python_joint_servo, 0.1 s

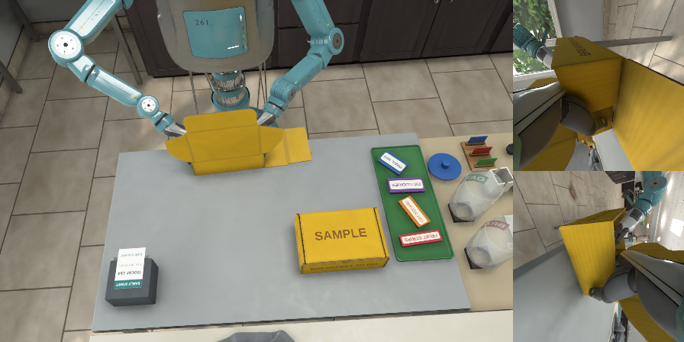R joints 85 43 -119 105 1 -14 23, 500 -112 820, 64 5 -77, -7 100 0, 24, tips 15 40 124, 21 81 126, 4 77 126. L joints 14 31 -36 110 26 -37 -63, 484 115 806, 77 7 -63, -7 100 3, 0, tips 13 -37 123, 21 -49 125, 4 -48 125. Torso joints 306. Base. Camera 1277 122 1950, -54 -2 -84, 5 100 -5
right.servo_j([1.481, 0.758, -2.085, 1.827, 0.017, -0.242, 0.398])
right.gripper.move(0.024)
right.move_thumb(0.015, 0.040, 0.124)
right.move_index(0.021, 0.081, 0.126)
right.move_middle(0.004, 0.077, 0.126)
left.servo_j([0.239, 0.537, -0.635, 1.928, 0.459, -0.651, -1.093])
left.gripper.move(0.000)
left.move_thumb(0.013, -0.037, 0.123)
left.move_index(0.021, -0.049, 0.125)
left.move_middle(0.004, -0.048, 0.125)
torso.move(0.306)
base.move(0.000, 0.000, 0.000)

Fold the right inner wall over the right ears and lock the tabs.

right.servo_j([1.486, 0.761, -2.086, 1.824, 0.021, -0.237, 0.399])
right.gripper.move(0.020)
right.move_thumb(0.015, 0.044, 0.124)
right.move_index(0.021, 0.080, 0.126)
right.move_middle(0.005, 0.075, 0.125)
left.servo_j([0.236, 0.536, -0.642, 1.909, 0.457, -0.639, -1.100])
left.gripper.move(0.001)
left.move_thumb(0.018, -0.076, 0.101)
left.move_index(0.018, -0.024, 0.111)
left.move_middle(0.005, -0.035, 0.117)
